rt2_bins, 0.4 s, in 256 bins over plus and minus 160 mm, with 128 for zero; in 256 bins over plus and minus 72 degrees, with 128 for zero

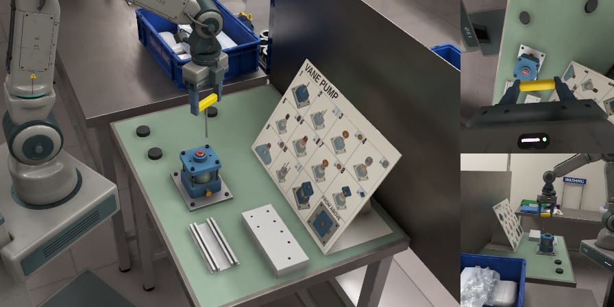R 409 -204 242, 0 0 -100, 100 -3 0, 69. Base. Camera -439 -954 1047, 60 47 -65, 63 -78 1

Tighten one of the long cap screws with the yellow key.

0 128 127 110 128 128 127 119 128 128 128
